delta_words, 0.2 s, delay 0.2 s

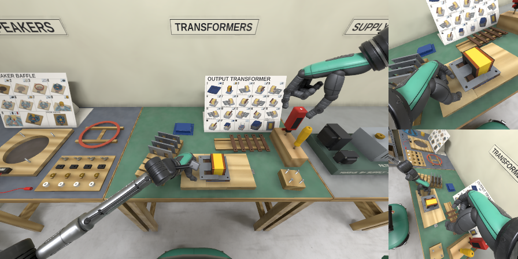R 261 214 297, -12 98 -13, -71 0 70, 25, tips 15 19 124, 15 75 125, 6 43 74, -10 40 66, -21 39 60. L 5 536 303, 42 91 -4, -12 1 -99, 26, tips 16 -18 125, 15 -75 126, 6 -43 74, -10 -41 65, -21 -40 58. Base. Head 0 42. Camera 584, 0 70 72, 100 0 0

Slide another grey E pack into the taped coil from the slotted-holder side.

R right 0 close 1t500500500i500500500m500500500r500500499l500500500 L right 2 down 1 close 1t500500500i500501500m500500500r500501501l500501501 B500500500
